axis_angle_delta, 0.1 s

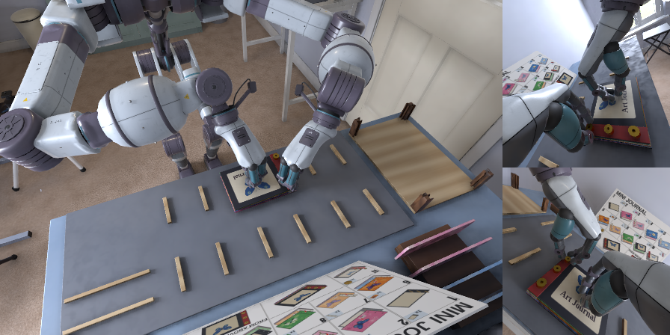R 729 60 848, 0 0 -100, 100 10 0, 0, tips 21 49 152, 33 69 154, 8 68 153. L 792 154 851, 5 -9 -99, -50 86 -10, 8, tips 22 -41 153, 34 -74 155, 9 -65 154. Base. Camera 1129 -100 1449, -56 23 -80, 41 91 -3

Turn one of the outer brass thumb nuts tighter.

right position: 0.0 -0.1 -1.4; rotation: -0.75 0.65 -0.07 0.7; thumb: 0.1 0.3 -0.1; index: 0.0 -0.1 0.0; middle: 0.0 0.0 0.0
left position: 0.2 0.0 -0.2; rotation: -0.07 0.99 -0.16 0.1; gripper: 0.0; thumb: 0.3 -2.7 -1.0; index: -0.3 1.5 -0.5; middle: -0.1 0.9 -0.6
